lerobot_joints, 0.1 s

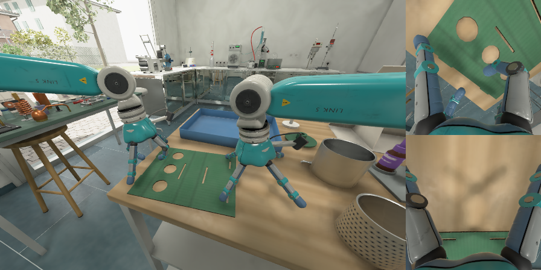R joints 65 15 -72 78 -118 96 118, 430 -55 16, -1 -21 -98, -71 69 -14, 126, tips 0 -105 99, 104 0 100, 0 104 100, -104 0 100. L joints 51 55 -64 102 -103 72 -36, 430 235 28, -1 -18 -98, 0 -98 18, 47, tips 0 30 111, 90 0 114, 0 -30 111, -90 0 114. Torso joints 520. Base. Head 13 30. Camera 164 21 288, 84 20 -50, 23 -97 0
{"right_j1.pos": 64.8, "right_j2.pos": 14.9, "right_j3.pos": -72.5, "right_j4.pos": 77.8, "right_j5.pos": -117.7, "right_j6.pos": 95.9, "right_j7.pos": 118.5, "right_grip.pos": 100, "right_thumb_x.pos": 0.0, "right_thumb_y.pos": -105.0, "right_thumb_z.pos": 98.9, "right_index_x.pos": 103.9, "right_index_y.pos": 0.0, "right_index_z.pos": 100.4, "right_middle_x.pos": 0.0, "right_middle_y.pos": 103.9, "right_middle_z.pos": 100.4, "right_ring_x.pos": -103.9, "right_ring_y.pos": 0.0, "right_ring_z.pos": 100.4, "left_j1.pos": 50.7, "left_j2.pos": 55.3, "left_j3.pos": -64.2, "left_j4.pos": 101.9, "left_j5.pos": -103.4, "left_j6.pos": 72.4, "left_j7.pos": -36.4, "left_grip.pos": 37, "left_thumb_x.pos": 0.0, "left_thumb_y.pos": 30.2, "left_thumb_z.pos": 111.0, "left_index_x.pos": 89.9, "left_index_y.pos": 0.0, "left_index_z.pos": 113.9, "left_middle_x.pos": 0.0, "left_middle_y.pos": -30.2, "left_middle_z.pos": 111.3, "left_ring_x.pos": -89.9, "left_ring_y.pos": 0.0, "left_ring_z.pos": 113.9, "t1.pos": 519.8, "forward.pos": 0.0, "left.pos": 0.0, "turn_left.pos": 0.0, "pan.pos": 13.2, "tilt.pos": 30.1}

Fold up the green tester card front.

{"right_j1.pos": 64.5, "right_j2.pos": 14.7, "right_j3.pos": -72.8, "right_j4.pos": 77.3, "right_j5.pos": -118.0, "right_j6.pos": 95.4, "right_j7.pos": 118.3, "right_grip.pos": 100, "right_thumb_x.pos": 0.0, "right_thumb_y.pos": -105.0, "right_thumb_z.pos": 98.7, "right_index_x.pos": 105.1, "right_index_y.pos": 0.0, "right_index_z.pos": 99.2, "right_middle_x.pos": 0.0, "right_middle_y.pos": 105.0, "right_middle_z.pos": 99.3, "right_ring_x.pos": -105.1, "right_ring_y.pos": 0.0, "right_ring_z.pos": 99.2, "left_j1.pos": 50.7, "left_j2.pos": 55.3, "left_j3.pos": -64.2, "left_j4.pos": 101.9, "left_j5.pos": -103.4, "left_j6.pos": 72.4, "left_j7.pos": -36.4, "left_grip.pos": 38, "left_thumb_x.pos": 0.0, "left_thumb_y.pos": 30.3, "left_thumb_z.pos": 111.0, "left_index_x.pos": 94.4, "left_index_y.pos": 0.0, "left_index_z.pos": 109.9, "left_middle_x.pos": 0.0, "left_middle_y.pos": -30.3, "left_middle_z.pos": 111.6, "left_ring_x.pos": -94.4, "left_ring_y.pos": 0.0, "left_ring_z.pos": 109.8, "t1.pos": 519.8, "forward.pos": 0.1, "left.pos": 0.0, "turn_left.pos": 0.0, "pan.pos": 13.2, "tilt.pos": 30.1}
